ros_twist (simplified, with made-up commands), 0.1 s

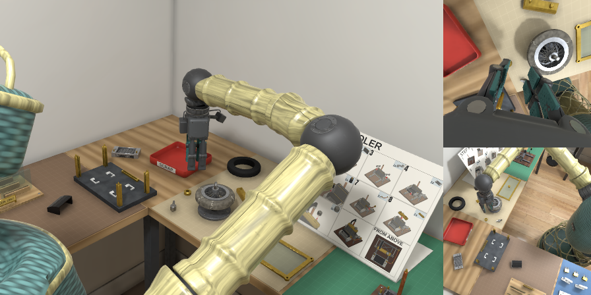R 777 -139 133, 1 0 -100, -92 -39 -1, 38. Camera -397 -453 820, 87 18 -47, 23 -97 6

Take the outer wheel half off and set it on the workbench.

twist: {linear: {x: -0.107, y: -0.165, z: 0.012}, angular: {x: 0.00, y: 0.00, z: 0.00}}
gripper: {position: 0.038}
